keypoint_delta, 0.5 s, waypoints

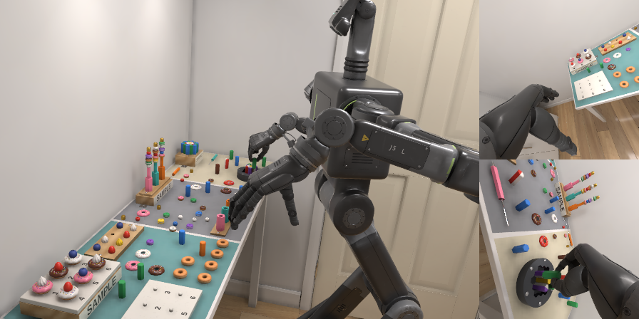R 106 609 1730, -14 90 42, -95 0 -32, 4, tips 16 33 124, 16 60 125, 7 45 63, -10 42 56, -22 42 51. L 76 390 764, 0 100 0, 100 0 8, 96, tips 15 12 123, 21 -106 124, 4 -106 125, -13 -107 122, -28 -104 102. Base. Camera 1503, 2 33 94, 100 -7 0

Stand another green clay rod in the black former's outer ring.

R500521501495500499503500502t501509498i501492498m500500500r500500500l501499500 L500500500 B500500500
